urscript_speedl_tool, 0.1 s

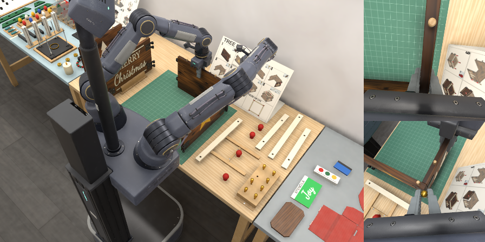R 250 1058 1156, -54 84 7, 16 2 99, 13. L 104 1129 1261, 0 100 0, 65 0 76, 15. Base. Camera 1313, 1 77 64, 100 -1 0

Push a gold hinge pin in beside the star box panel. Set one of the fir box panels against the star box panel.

speedl(in_tool([-0.014, 0.005, 0.019, 0.00, 0.00, 0.00]), a=5) # right
rq_move(255) # right
speedl(in_tool([0.000, 0.000, 0.000, 0.00, 0.00, 0.00]), a=5) # left
rq_move(255) # left
set_base([0.000, 0.000, 0.00])
